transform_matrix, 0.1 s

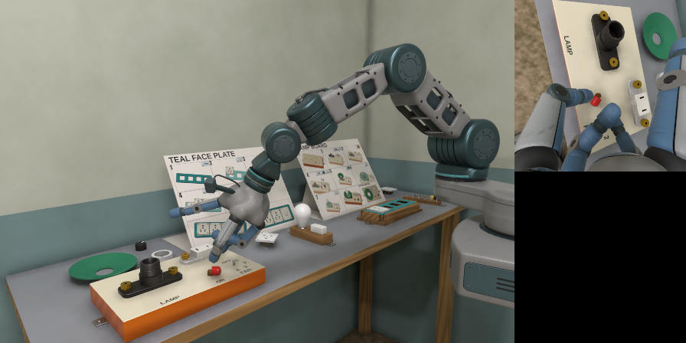R 568 345 97, 44 23 -87, 42 -91 -2, 38, tips 0 -28 158, 124 0 138, 0 28 158, 23 0 125. Base. Camera 66 861 374, 60 -78 -15, -79 -61 -2
matrix: 0.790 0.424 0.442 0.568 0.357 -0.905 0.231 0.345 0.498 -0.025 -0.867 0.097; gripper: 0.038; thumb: 0.000 -0.028 0.158; index: 0.124 0.000 0.138; middle: 0.000 0.028 0.158; ring: 0.023 0.000 0.125
base: 0.000 0.000 0.000

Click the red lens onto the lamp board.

matrix: 0.700 0.451 0.553 0.563 0.339 -0.892 0.298 0.341 0.628 -0.021 -0.778 0.093; thumb: 0.000 -0.029 0.158; index: 0.125 0.000 0.138; ring: 0.024 0.000 0.120
